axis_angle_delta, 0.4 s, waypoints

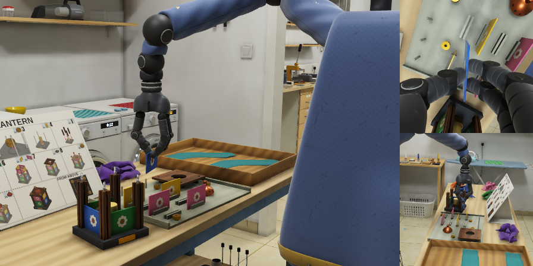R 725 -108 173, -1 -1 -100, -93 -36 1, 0, tips 0 -11 176, 15 10 178, -15 9 178. Camera -242 975 506, 58 -79 -19, -80 -59 2

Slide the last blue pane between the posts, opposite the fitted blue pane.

position: -3.9 9.4 4.3; rotation: 0.00 0.03 1.00 28.8; thumb: 0.0 1.4 -0.7; index: 0.0 -1.1 -0.4; middle: 0.0 -1.1 -0.5
